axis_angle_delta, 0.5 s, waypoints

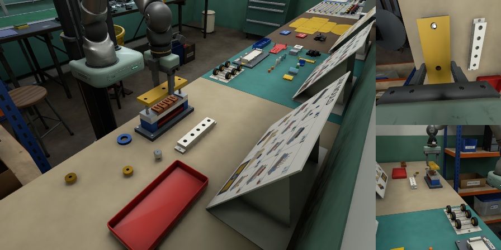R 566 -108 140, 0 0 -100, 100 0 0, 56. Camera 1042 -588 516, -48 62 -63, 79 61 0

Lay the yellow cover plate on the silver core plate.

position: -0.1 0.0 -1.2; rotation: 0.03 0.07 -1.00 0.5; gripper: 4.6
